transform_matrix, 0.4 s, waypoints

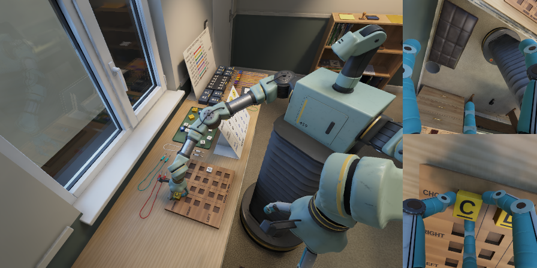R 648 -296 845, 15 -4 -99, -94 -31 -13, 42, tips 0 -30 146, 25 14 147, -24 13 146. L 560 209 1352, 0 0 -100, 0 -100 0, 142, tips 0 82 147, 71 -41 147, -71 -41 147. Base. Camera 776 196 1820, -37 -58 -73, -81 59 -6
right matrix: 0.296 -0.943 0.153 0.648 -0.951 -0.305 -0.043 -0.296 0.087 -0.133 -0.987 0.845; gripper: 0.042; thumb: 0.000 -0.030 0.146; index: 0.025 0.014 0.147; middle: -0.024 0.013 0.146
left matrix: 1.000 0.000 -0.002 0.560 0.000 -1.000 0.000 0.209 -0.002 0.000 -1.000 1.352; gripper: 0.142; thumb: 0.000 0.082 0.147; index: 0.071 -0.041 0.147; middle: -0.071 -0.041 0.147
base: 0.000 0.000 0.000

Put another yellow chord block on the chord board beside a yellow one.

right matrix: 0.295 -0.943 0.152 0.647 -0.951 -0.305 -0.044 -0.296 0.088 -0.132 -0.987 0.844; gripper: 0.041; thumb: 0.000 -0.031 0.146; index: 0.026 0.014 0.147; middle: -0.025 0.013 0.146
left matrix: 1.000 0.001 -0.002 0.560 0.001 -1.000 0.000 0.209 -0.002 0.000 -1.000 1.352
